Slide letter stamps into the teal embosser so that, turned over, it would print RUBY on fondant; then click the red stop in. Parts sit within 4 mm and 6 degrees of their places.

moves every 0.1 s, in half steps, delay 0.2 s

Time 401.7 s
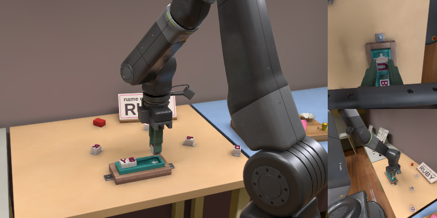C524 R497631481500600500536500407022e524498433

R503522500
R501526498
R501524498
R501522498
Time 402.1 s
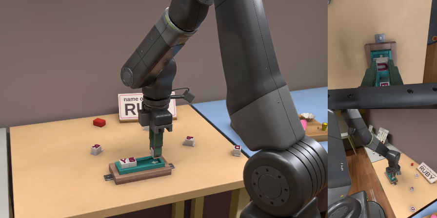C524 R497634481500600500536500407022e522499434

R501520498
R500512497
R497504498
R489500494
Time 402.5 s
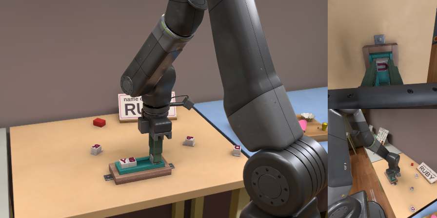C524 R497639481500600500536500407022e519501437

R481500492
R476500489
R476500489
R476500489
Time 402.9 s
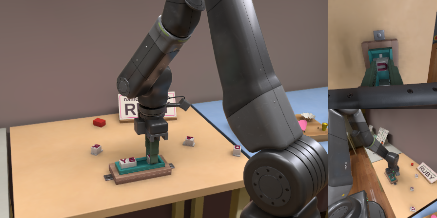C524 R494639480500600500536500407022e518502437

R476500489
R477500490
R481500492
hold
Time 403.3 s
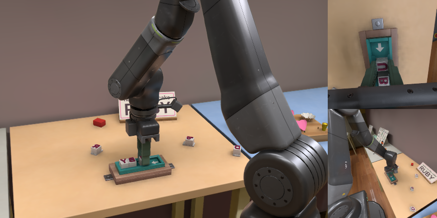C524 R489639478500600500536500407022e515502435

R497500498
hold
hold
R503500500500500500527
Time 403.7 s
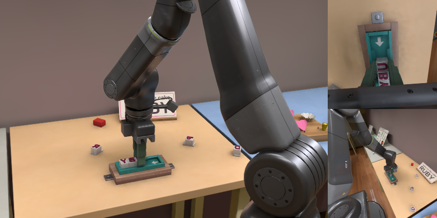C524 R487639477500600500536500407022e514503434

hold
hold
hold
hold
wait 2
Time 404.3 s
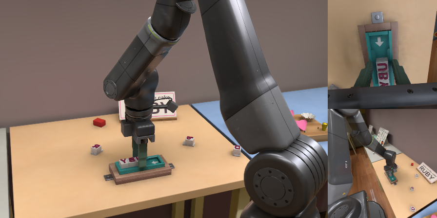C524 R487639477500600500536500407039e514503434

hold
R498474503502510501500
R492450507502522501500
R479442517500530500500
R463452527500534500500
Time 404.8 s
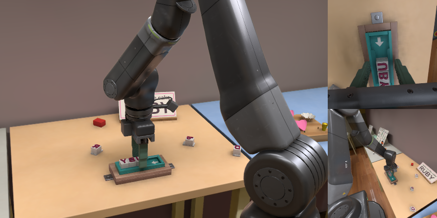C524 R487639477500600500535500406049e515502433

R453468537500536500500
R448484540500536500500
R445498544500536500500
R444508542500536500500
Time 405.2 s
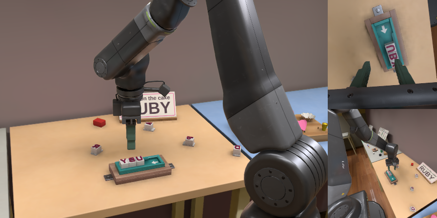C524 R479627483500600500509500400049e517501432

R445514544500536500500
R447520542499536502500
R448526540500534503500
R452530539502534501500
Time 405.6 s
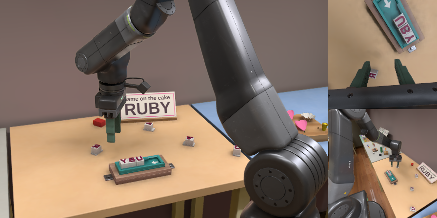C524 R467628492501600500482500402049e508507438

R460532532502532501500
R469532524502526501500
R483520512500514500500
R496506505
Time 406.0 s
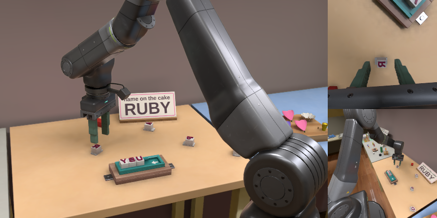C524 R457634500500600500460500408049e500516445

hold
R503498500502500501500
R501498498
hold
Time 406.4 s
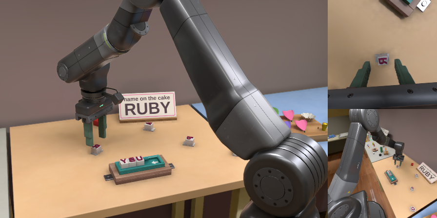C524 R454638503500600500452500412049e497519447

hold
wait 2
R504496498
hold
hold
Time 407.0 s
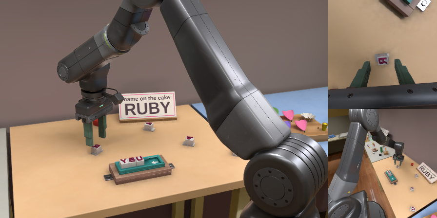C524 R454638502500600500452500412049e497519447

hold
R501514498
R501530498
R501534498
R501526498
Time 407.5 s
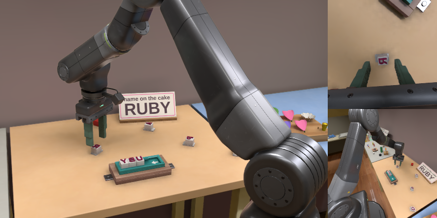C524 R454639502500600500452500412049e497519447

R501514498
hold
hold
R503498500500500500460
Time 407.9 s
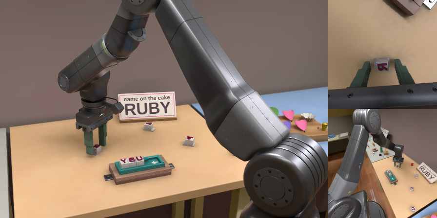C524 R454645502500600500452500412049e495522449

R503498500500500500460
R503498500500500500460
R501498498500500500460
R501498498500500500475
hold
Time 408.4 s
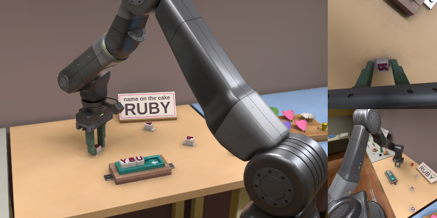C524 R454645502500600500452500412036e495522449

hold
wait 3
R508472496500488500500
R516446492500478500500
R532432485500470503500
